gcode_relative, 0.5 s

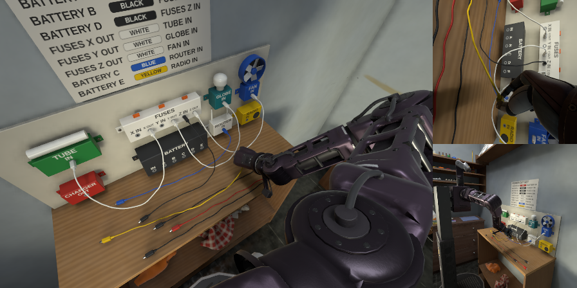R 370 -370 923, 37 -53 -77, 82 57 0, 1, tips 13 30 104, 14 49 105, 5 38 53, -9 35 48, -18 35 43. Base. Head -37 50. Camera 111 -50 1499, 51 -38 -77, -60 -80 0

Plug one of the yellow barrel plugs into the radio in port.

G91 G1 X0.3 Y0.8 Z0.2 A0.0 B0.0 C0.0 S0.0
M100 (thumb) 0.9 -0.3 -0.3
M100 (base) -2.1 -11.1 0.5
